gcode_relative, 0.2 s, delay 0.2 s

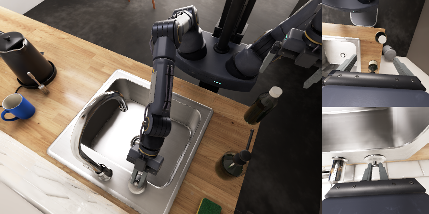R 799 -36 960, 71 1 -71, -2 100 0, 19. L 382 232 1235, 0 0 -100, 0 100 0, 110. Camera 844 84 1635, -44 -24 -86, -47 88 0

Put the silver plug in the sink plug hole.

T1 G91 G1 X-36.7 Y-27.1 Z-6.8 A0.0 B-0.2 C3.3 S0.3
T2 G91 G1 X0.0 Y-0.3 Z0.1
